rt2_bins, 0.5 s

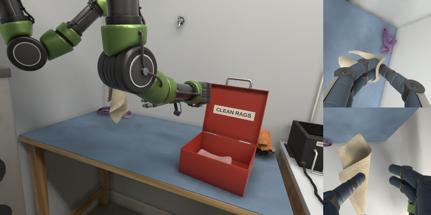R 460 -111 210, -20 93 -31, -98 -21 0, 40, tips 0 -29 146, 12 28 147, -12 28 147. L 501 92 439, 35 37 -86, 89 16 43, 0, tips 0 10 147, 12 -5 147, -12 -7 148. Base. Camera -257 -481 397, 89 38 -25, 41 -91 7

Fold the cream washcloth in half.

0 128 128 128 128 128 128 174 128 128 128 128 128 128 128 128 128 128 126 129 129 128 128 255 128 128 128 128 128 128 128 128 128 128 128 128
